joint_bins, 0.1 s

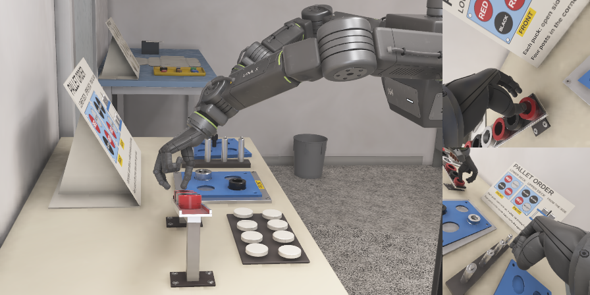R joints 108 70 -123 119 54 -28 56, 522 -222 127, 15 23 -96, 93 30 22, 0, tips 17 37 67, 14 40 105, 5 37 62, -8 34 56, -19 32 50. L joints 99 23 -122 79 59 -59 68, 653 160 71, 0 30 -95, -100 -1 0, 20, tips 13 -23 104, 20 -56 106, 5 -56 105, -8 -34 55, -18 -33 50. Torso joints 723. Camera 706 1355 476, -12 -96 -26, -99 11 3

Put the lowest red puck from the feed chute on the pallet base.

128 128 128 128 128 128 128 0 128 128 128 128 128 128 128 128 128 128 128 128 128 128 128 127 128 128 128 127 128 128 62 128 126 128 128 130 128 128 129 128 128 128 128 128 128 128 128
